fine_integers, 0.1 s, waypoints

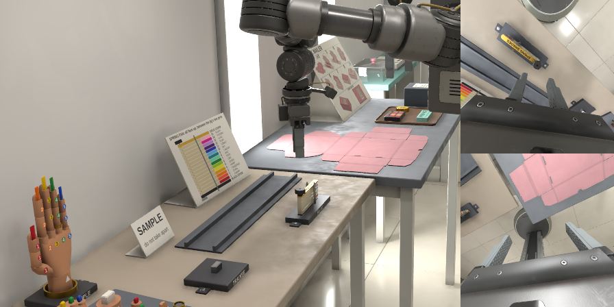R 356 -151 296, 0 0 -100, 0 -100 0, 110. L 394 320 179, 0 0 -100, -63 77 0, 40. Camera -532 1737 665, 60 -75 -28, -79 -61 -6
35582,-15053,29594,-31403,-1,4,11000,39377,31974,17916,10555,-29566,-39,3999

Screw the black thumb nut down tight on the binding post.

done
